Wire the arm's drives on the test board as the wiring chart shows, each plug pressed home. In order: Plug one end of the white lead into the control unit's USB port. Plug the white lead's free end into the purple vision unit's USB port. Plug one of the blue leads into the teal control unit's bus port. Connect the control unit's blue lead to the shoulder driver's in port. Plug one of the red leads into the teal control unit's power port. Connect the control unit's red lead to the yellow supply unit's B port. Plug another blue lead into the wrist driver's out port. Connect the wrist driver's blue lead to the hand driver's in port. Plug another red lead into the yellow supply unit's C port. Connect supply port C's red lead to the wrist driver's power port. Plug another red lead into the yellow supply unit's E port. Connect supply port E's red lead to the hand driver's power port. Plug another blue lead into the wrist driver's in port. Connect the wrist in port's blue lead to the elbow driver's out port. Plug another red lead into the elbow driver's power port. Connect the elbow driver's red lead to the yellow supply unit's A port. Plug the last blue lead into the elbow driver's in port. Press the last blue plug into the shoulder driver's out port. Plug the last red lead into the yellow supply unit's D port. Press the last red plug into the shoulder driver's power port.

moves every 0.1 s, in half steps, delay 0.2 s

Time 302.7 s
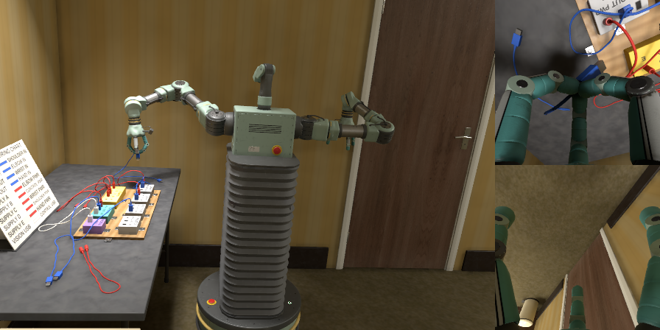C516 R638610773500600500491500600142t500418647i571541647m429541647e669580718 L373631731511599500517499401001t500509630i508499633m492498633e416554779

L542526382550502502500
L536548400548502502500
L528570424544502502500
L516578454532502502500
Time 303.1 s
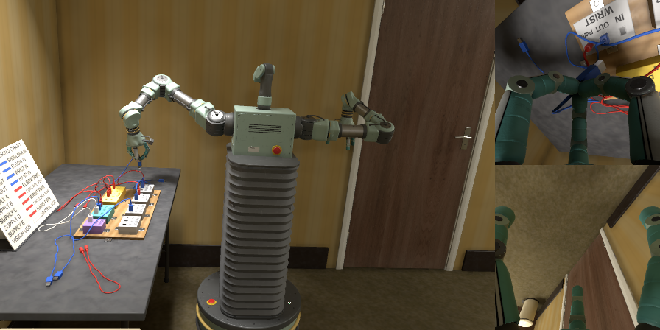C516 R638610773500600500491500600142t500418647i571541647m429541647e669580718 L381634710511594532515530406001t500509630i508499633m492498633e397547754

L508574478518502502500
L504552494
L502526498
hold
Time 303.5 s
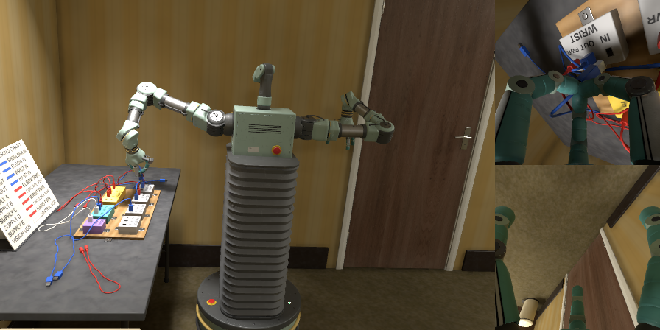C516 R638609773500600500491500600142t500418647i571541647m429541647e669580718 L384648703511586549514548413001t500509630i508499633m492498633e384555731

hold
hold
L502510494506496500500
L504522492514492500500
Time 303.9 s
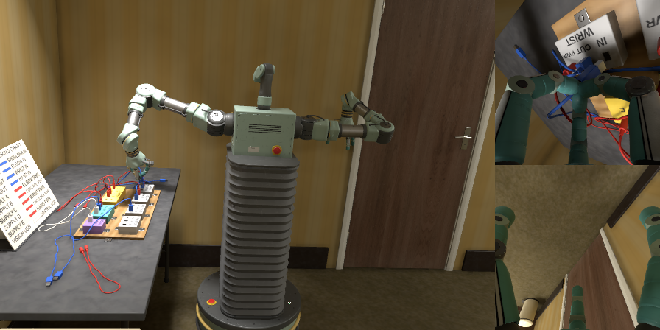C516 R638610773500600500491500600142t500418647i571541647m429541647e669580718 L384650703511587549514548413001t500509630i508499633m492498633e383558729

L504526490516492500500
L502520492512494500500
L500512496506496502500
L498508500
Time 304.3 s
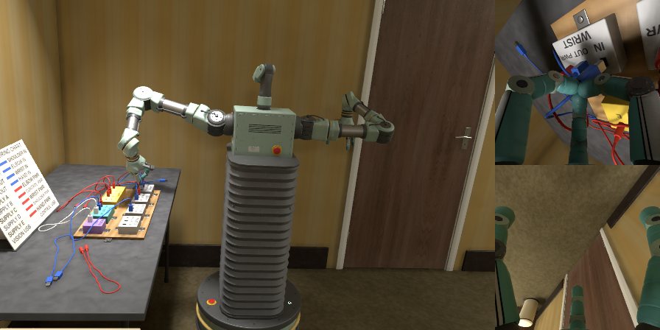C516 R638609773500600500491500600142t500418647i571541647m429541647e669580718 L384653702509583556517554417001t500509630i508499633m492498633e382560724

L498506502
L496506502
L496506502
L496504502
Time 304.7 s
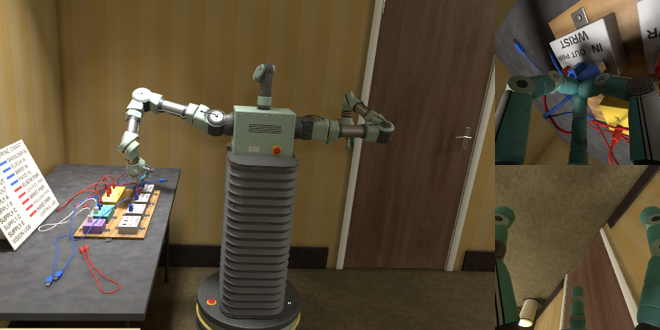C516 R638610773500600500491500600142t500418647i571541647m429541647e669580718 L384655702507582557518555418001t500509630i508499633m492498633e381562722

L496504502
L498504500
L504504496500500510500
L512500490498500520500
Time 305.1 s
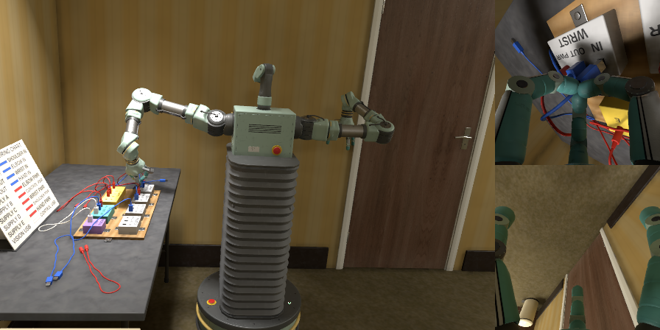C516 R638609773500600500491500600142t500418647i571541647m429541647e669580718 L383656703507582557518555418001t500509630i508498633m492498633e381562722

L514500484498500524500
L512500482498500520500
L510502480498500514500t500497499
L508502482498498510500
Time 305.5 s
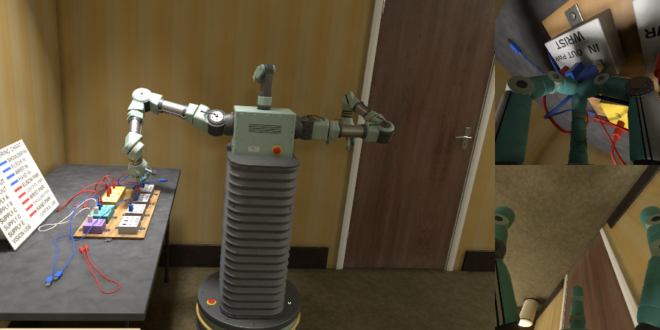C516 R638610773500600500491500600142t500418647i571541647m429541647e669580718 L384656701498583556511556418001t500509630i508498633m492497633e381562722

L504504486486498504500i487505491
L502504492474498500500m513505491
L502504496466500496500
L502502500462500494500t500497498
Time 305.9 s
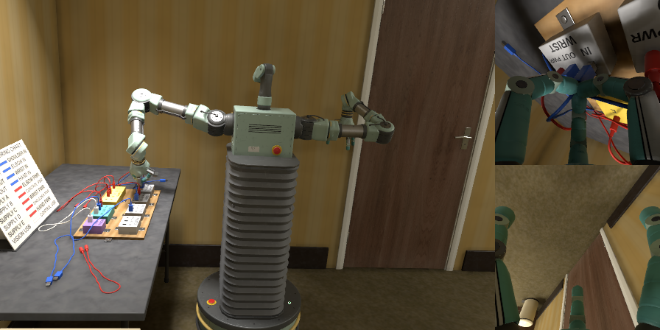C516 R638609773500600500491500600142t500418647i571541647m429541647e669580718 L385656699494585552508553415001t500508630i508497634m492497634e381563721

L500500500460500494500
L500500500460500496500m513505491
L500502498462500496500
L502502500462500494500
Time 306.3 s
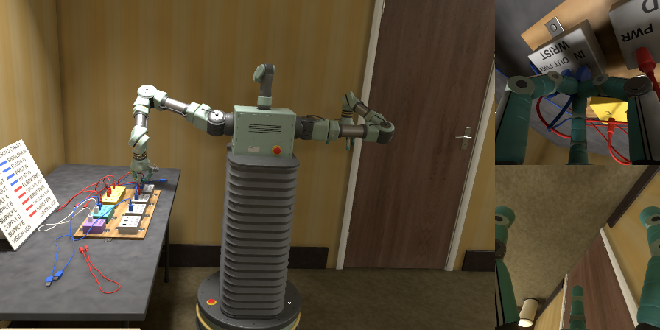C516 R638610773500600500491500600142t500418647i571541647m429541647e669580718 L385657699496595531509532406001t500508631i509498634m491498634e384559734

L500502500462500494500
L500502500464500496500
L500502500474500498500
hold
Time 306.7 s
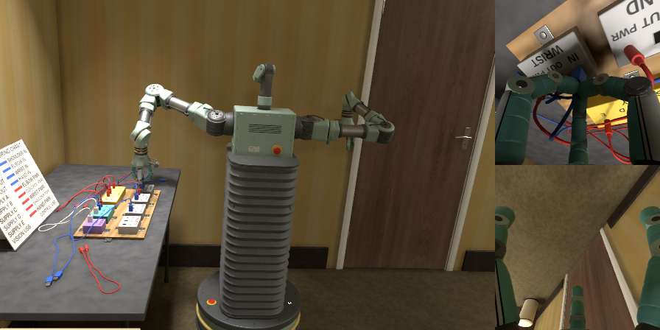C516 R638610773500600500491500600142t500418647i571541647m429541647e669580718 L385657699499600509510509401001t500508631i509498634m491498633e390559749

hold
hold
hold
L500504496t500495497i485506490m515506490
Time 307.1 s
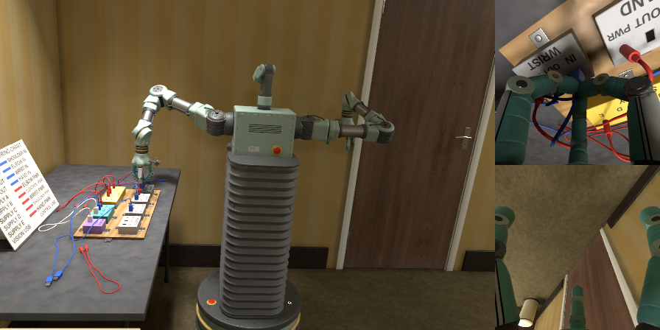C516 R638610773500600500491500600142t500418647i571541647m429541647e669580718 L385657699499600500510500400002t500508631i509498634m491498634e394560757

L500504494t500493495i482507487m518507487
L500508494i482508486m518508486
L498510494m519508486
L498516496i481508486
L500520496t500493494
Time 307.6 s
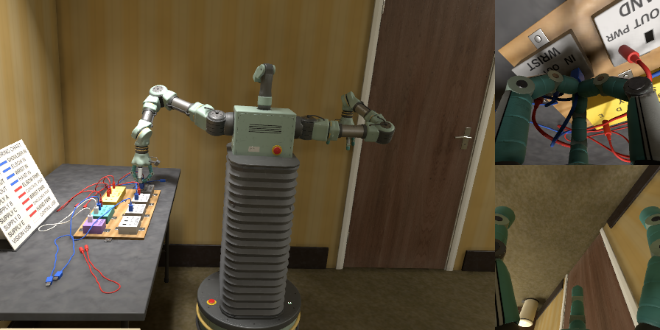C516 R638610773500600500491500600142t500418647i571541647m429541647e669580718 L385657699499600500510500400002t500508631i509498634m491498634e393560756

L500524498
L498522496
L500524496500498498500
L500526496
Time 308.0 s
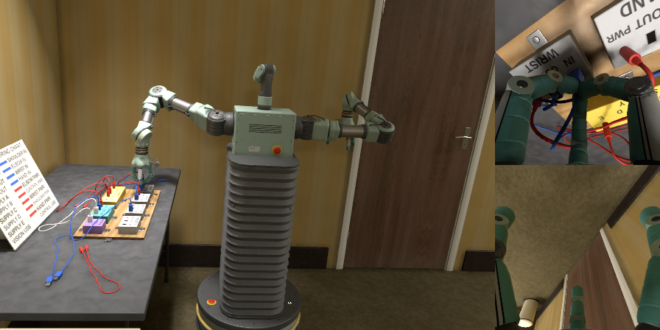C516 R638610773500600500491500600142t500418647i571541647m429541647e669580718 L385658699499600500510500400002t500509631i509498634m491498634e393561756

L500526496
hold
L500514496
L500506496t500493497i481508486m519508486
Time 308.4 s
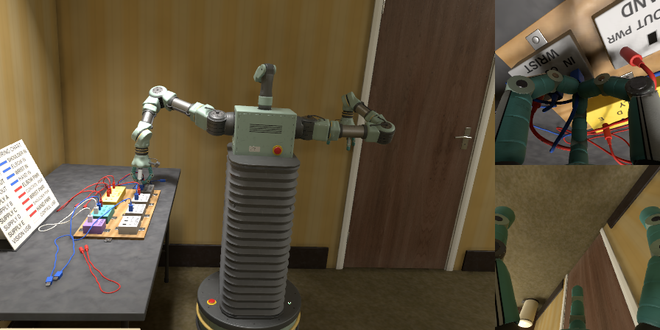C516 R638610773500600500491500600142t500418647i571541647m429541647e669580718 L385659698499600500510500401002t500509629i509498633m491498633e393562756

Lt500497498i487504490m513504490
L500506496t500505501i499498496m501498496
Lt500511503i507493498m493493498
Lt500512504i509492500m491492500
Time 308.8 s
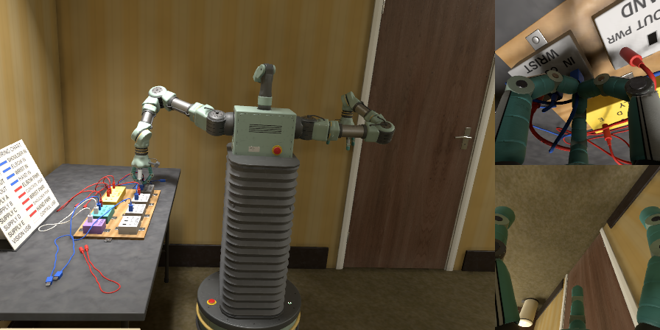C516 R638610773500600500491500600142t500418647i571541647m429541647e669580718 L385659698499600500510500401002t500509629i509498634m491498634e393562756

Lt500507502i510492501m491492501
L500498500i506496502m493494502
Li504497501m495496501
L500498500i500500501m500500501
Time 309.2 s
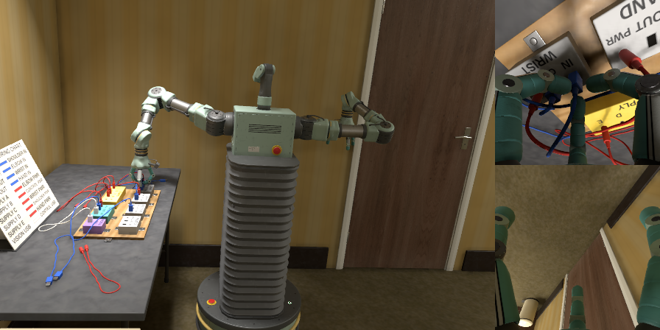C516 R638609773500600500491500600142t500418647i571541647m429541647e669580718 L385660698500600500511500401022t500520632i515491631m484491631e392562755

Li499501500m502502500
hold
hold
L500464498
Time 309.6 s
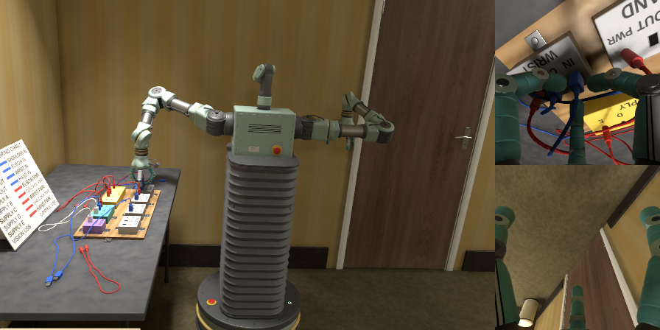C516 R638609773500600500491500600142t500418647i571541647m429541647e669580718 L385660698500600500510500401027t500520632i518489633m481488633e393562756

L500428500500496500500
L502398510504478494500
L504390526506456486500
L506404552506436480500
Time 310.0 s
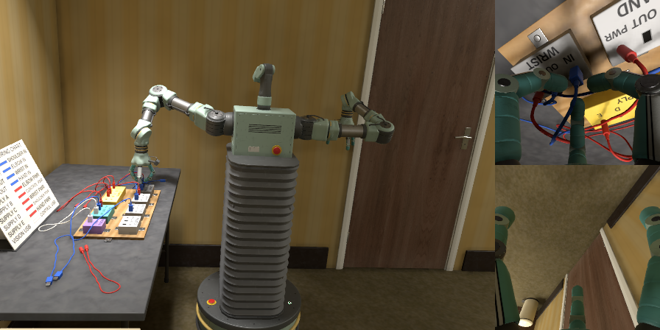C516 R638609773500600500491500600142t500418647i571541647m429541647e669580718 L385654698499600500511500401025t500520632i518490633m482490632e394559757

L508424578504426476500
L510454602502420474500
L510478612500420474500
L512494618498420472500
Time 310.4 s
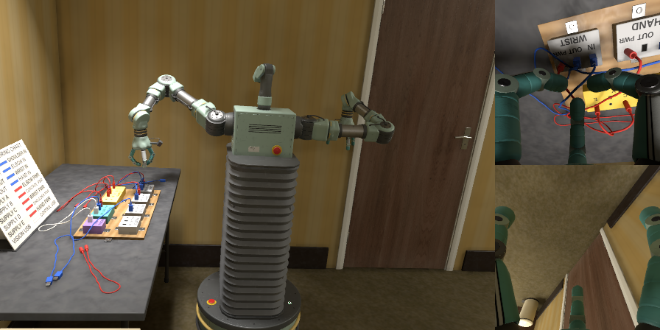C516 R638610773500600500491500600142t500418647i571541647m429541647e669580718 L387637707509599505544500410025t500520632i518490633m482490632e403546762

L512498618496420470500
L512498618494422468500
L512500618490422468500
L512512616488424466500
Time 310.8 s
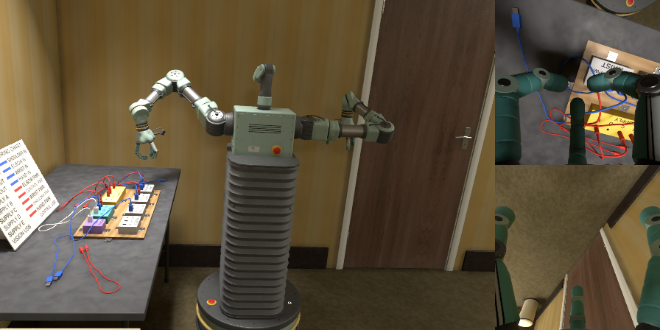C516 R638610773500600500491500600142t500418647i571541647m429541647e669580718 L389634729522597511581488443025t500520632i518490633m482490632e413540769

L512528610486424466500
L510556592482426464500
L506582570480428464500
L502598538480434464500
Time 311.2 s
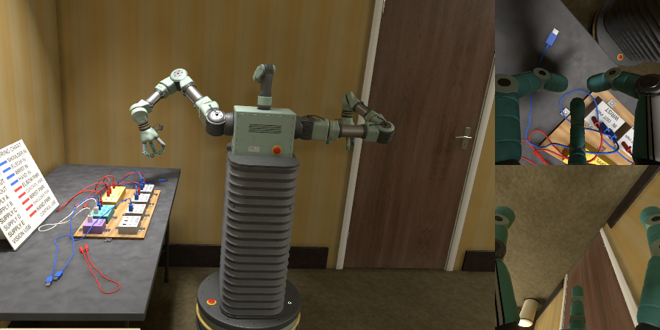C516 R638610773500600500491500600142t500418647i571541647m429541647e669580718 L392636751535592517593466488025t500520632i518490633m482490632e417540773

L498598516482442470500
L498584502488462480500
L500566498
L502540498
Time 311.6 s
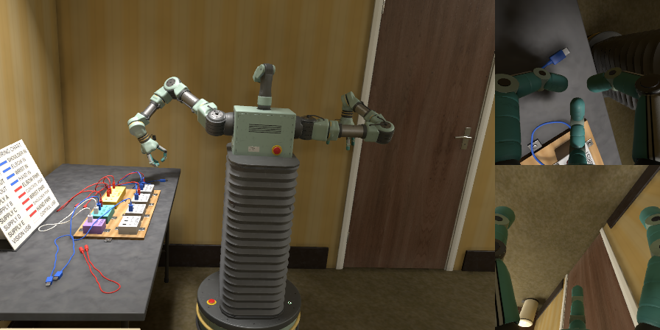C516 R638610773500600500491500600142t500418647i571541647m429541647e669580718 L394652761547585523580448531025t500520632i518490633m482490632e408552772

hold
hold
hold
hold
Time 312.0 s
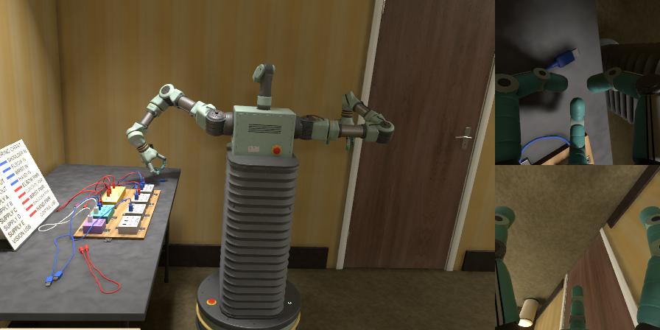C516 R638609773500600500491500600142t500418647i571541647m429541647e669580718 L394662761549584524575446538025t500520632i518490633m482490632e404559771

L498518510502512500500
L498538524502524500500
L496548528502528500500
L498546522500524500500
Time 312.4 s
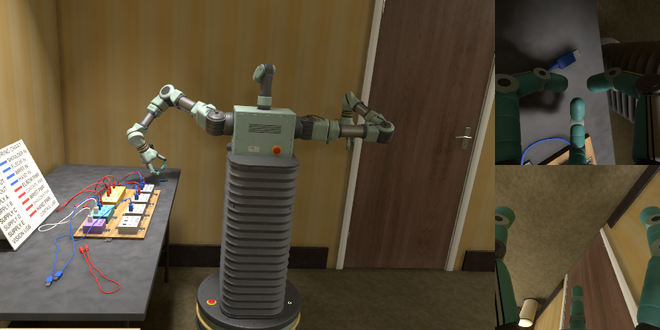C516 R638609773500600500491500600142t500418647i571541647m429541647e669580718 L394663762549584523576446535025t500520632i518490633m482490632e404560771

L498538512500514500500
L500532506
L500526502
L500522500
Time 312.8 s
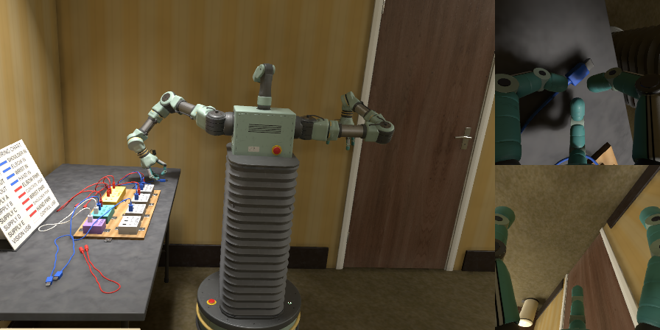C516 R638610774500600500491500600142t500418647i571541647m429541647e669580718 L393672766552584516580445524025t500520632i518490633m482490632e405569774

L500516500
L500512498
L500506498
L500504498
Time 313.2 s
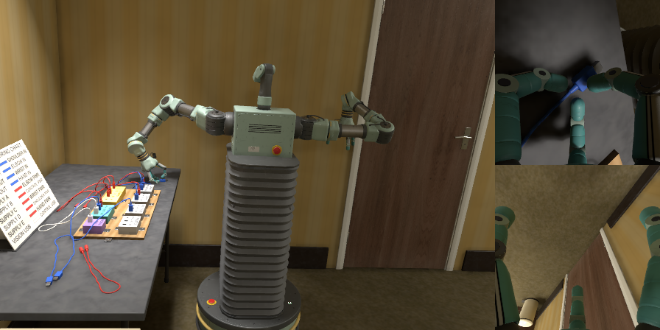C516 R638609773500600500491500600142t500418647i571541647m429541647e669580718 L393676766552584516580445524025t500520632i518490632m483490632e404573774

Li499499501
Lt500496501i496501501m504501501
Lt500496501
Lt500495500i495501500
L502502500502500500500t500500499i495501500m505501500
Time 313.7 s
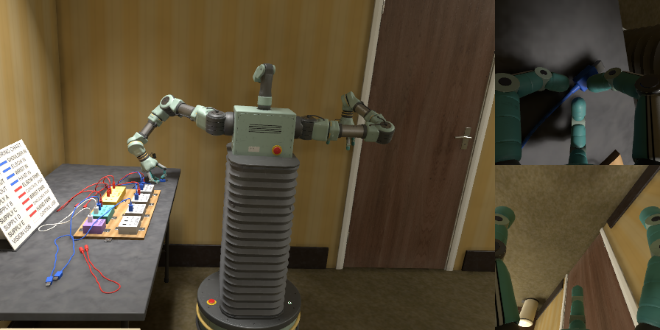C516 R638610773500600500491500600142t500418647i571541647m429541647e669580718 L393676766552584516581446524022t500520633i517492632m483492632e404574774

Li495502500m505502500
Lt500501500i496502500m505502500
Li495502500m505502500
Li500499500m505501500
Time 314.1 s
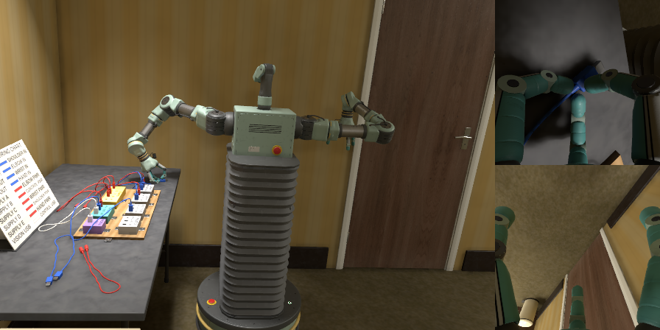C516 R638610773500600500491500600142t500418647i571541647m429541647e669580718 L393677766552584516581446524013t500517632i512494633m488494632e404574774

Lt500499500i498500499m502500499
Lt500496499i495502497m504501497
Lt500495498i494503496m504502496
hold
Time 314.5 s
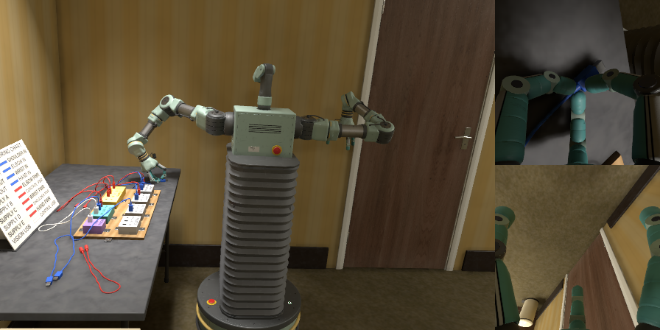C516 R638610773500600500491500600142t500418647i571541647m429541647e669580718 L393677766552584516581446524009t500517632i509495632m492496632e404574774

hold
L500498498
L500494498
L500488498
L500478498
L500466498i495502497m505502497
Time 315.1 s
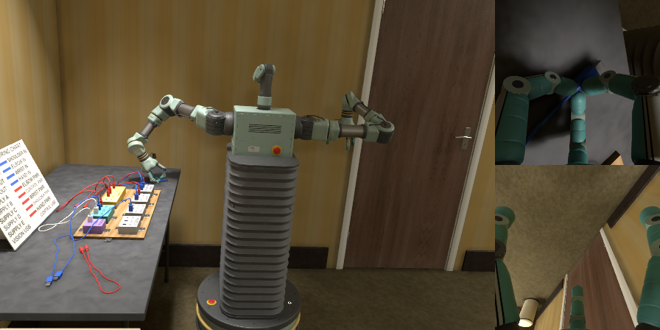C516 R638610773500600500491500600142t500418647i571541647m429541647e669580718 L393676766552584516580446524007t500515631i509496632m491496632e404573774

L500454498
L500440500e508450498
L502446498t500499500
L502466498
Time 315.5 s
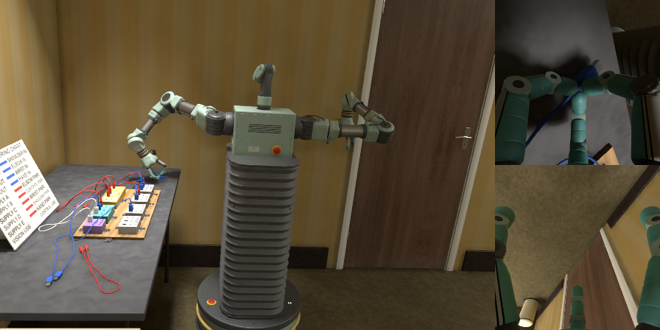C516 R638609773500600500491500600142t500418647i571541647m429541647e669580718 L393670766552584516581446524006t500514631i509496632m491497632e405569774

hold
Lm506502497
L498498498t500499500
Li494502497
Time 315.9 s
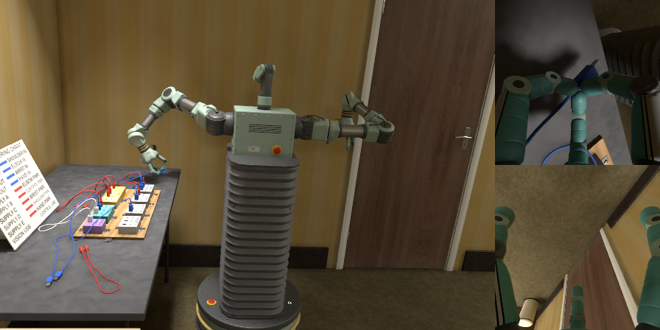C516 R638610773500600500491500600142t500418647i571541647m429541647e669580718 L393664766552584517581446524006t500513631i509496632m491497632e406563774

hold
Lt500499500
L500480498t500497499i491503494m508503494
L500448500t500495498i490505493m510504493
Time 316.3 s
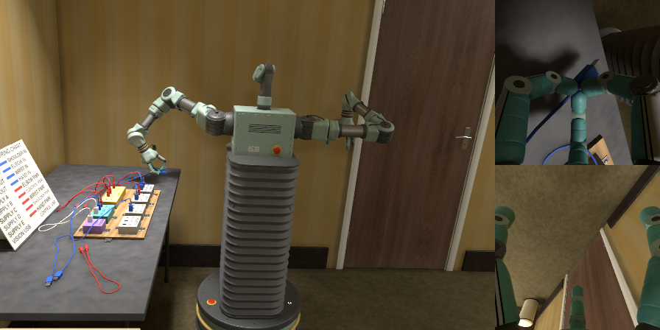C516 R638610773500600500491500600142t500418647i571541647m429541647e669580718 L393664766552584516580446524005t500513631i509496633m492497633e406563774

L500412500i489505493
L502390498m511505492
L502380498i489504493
L502378498t500498499
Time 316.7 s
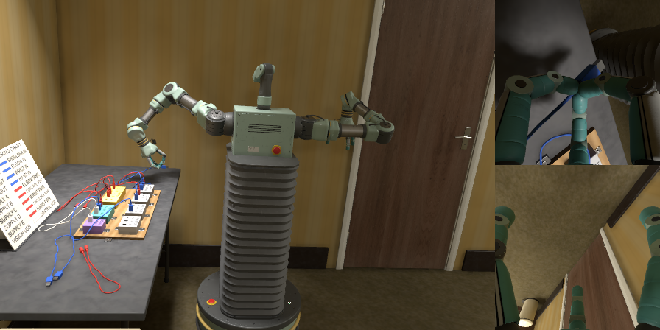C516 R638609773500600500491500600142t500418647i571541647m429541647e669580718 L393654766552584517581446524002t500510629i508498633m492498633e408557774

L498378498m512503492
L496378498t500497499e532416472
L484382496e522426462
L464390494e506440454
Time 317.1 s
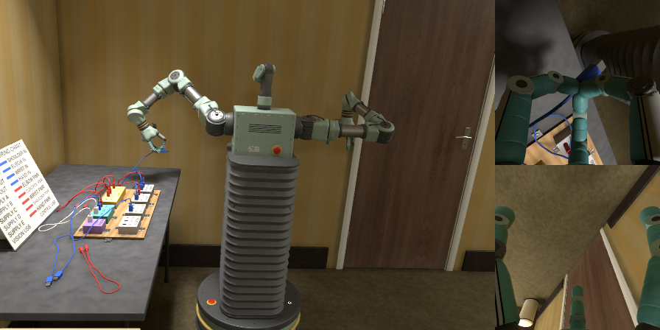C516 R638610773500600500491500600142t500418647i571541647m429541647e669580718 L393632766551584517581446524002t500510629i508498633m492499633e415541772

L438410492e478468446
L410436490e448496440
L392464486i488504492m512504492e426524436
L382486486e412546432
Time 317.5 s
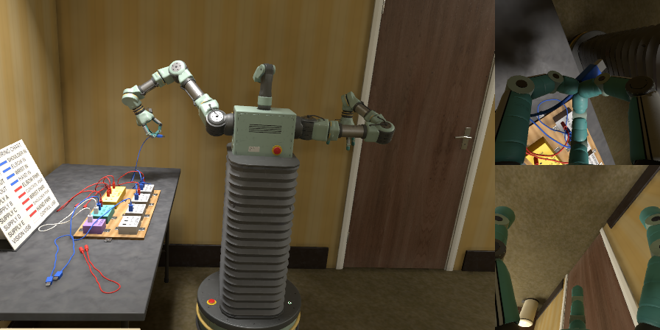C516 R638610773500600500491500600142t500418647i571541647m429541647e669580718 L386613766551584516581446524002t500509630i508498633m492498633e417529764

L384496486
L394500488
L408498490
L424498492500500500500
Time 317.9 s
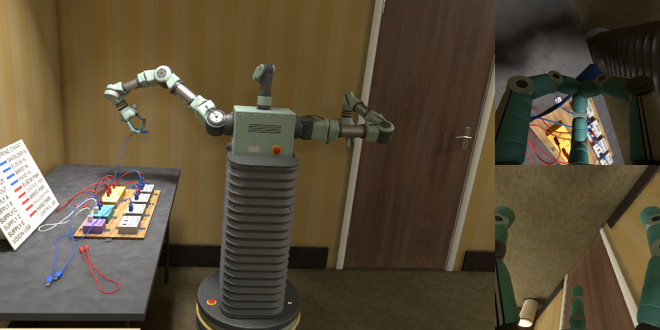C516 R638609773500600500491500600142t500418647i571541647m429541647e669580718 L364610764552584516580445524001t500509630i508498633m492499633e402536751

L446496492
hold
L492496498
hold
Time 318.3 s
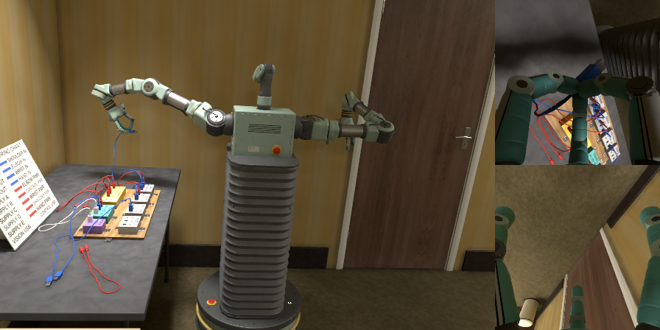C516 R637609773500600500491500600142t500418647i571541647m429541647e669580718 L351610762553584516580445524001t500509630i508498633m492499633e389550740

hold
hold
hold
hold
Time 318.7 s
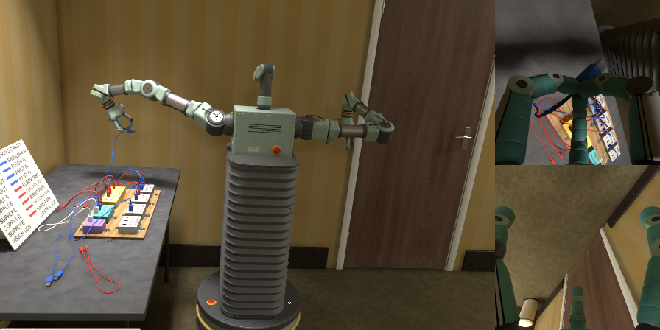C516 R638609773500600500491500600142t500418647i571541647m429541647e669580718 L351610763552584516580445524001t500509630i508498633m492499633e388552739

hold
L504496496
hold
hold
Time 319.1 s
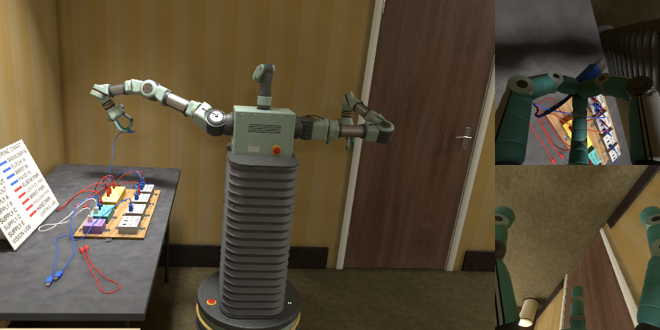C516 R638609773500600500491500600142t500418647i571541647m429541647e669580718 L351610763552584516580445524001t500509630i508498633m492499633e388552739

hold
hold
B498499500
B492498500
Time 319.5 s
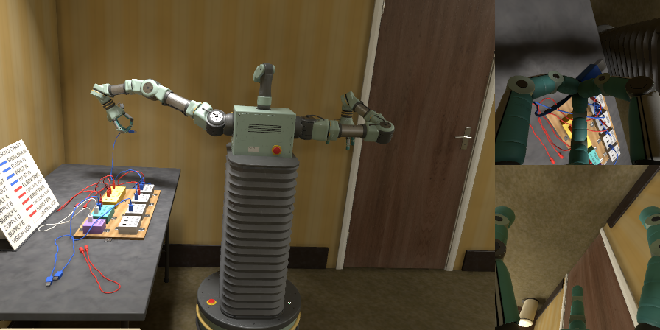C516 R638609773500600500491500600142t500418647i571541647m429541647e669580718 L351610762552584516580445524001t500509630i508498633m492499633e388551739

B484496500
B475493500
L504494490502500502500 B467490500
B459488500
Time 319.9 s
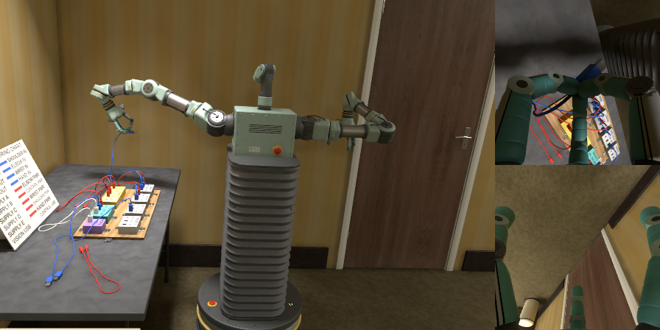C516 R639610770500600499491501600142t500418647i571541647m429541647e671580714 L352611759552584516580445524001t500509630i508498633m492499633e389551736

B453486500
B447484500
B442482500
B438481500
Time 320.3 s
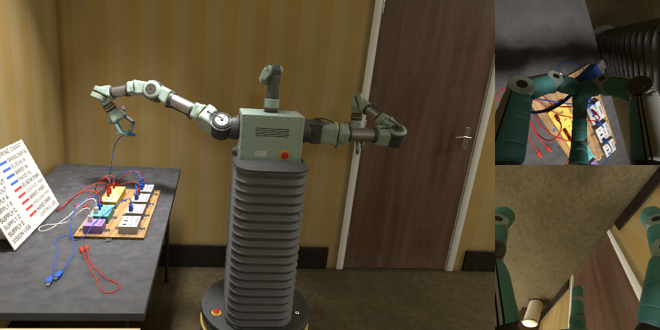C516 R646609751500600500491500600142t500418647i571541647m429541647e677580698 L359610740552584516581446524001t500509630i508498633m492499633e396550720

B435481500
L504496498 B433480500
B432480499
B433480499
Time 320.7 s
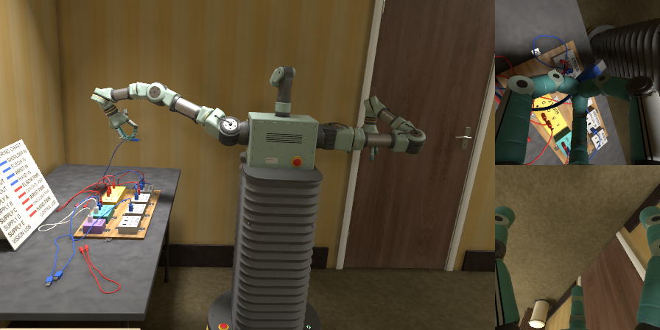C516 R657609724500600500491500600142t500418647i571541647m429541647e687580672 L370610714552584516581446524001t500509630i508498633m492499633e406550694

B435481500
B437481500
B441482500
B446484500
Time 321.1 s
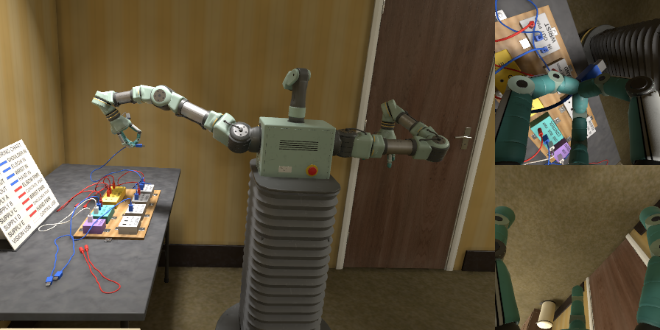C516 R668609696500600500491500600142t500418647i571541647m429541647e698580645 L381610686552584516581446524001t500509630i508498633m492499633e418551667

B451486500
B458488500
B465490500
B473492500
